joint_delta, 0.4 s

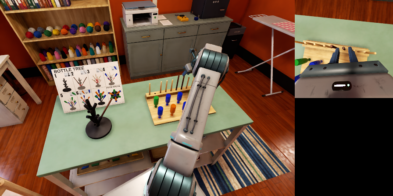R joints 54 55 7 64 24 44 -64, 576 -510 194, 50 -1 -87, -3 -100 0, 28. Torso joints 554. Base. Head -28 46. Camera -22 112 788, 62 -33 -71, -47 -88 -1

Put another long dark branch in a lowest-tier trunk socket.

R484538486484522479485500 B500500500
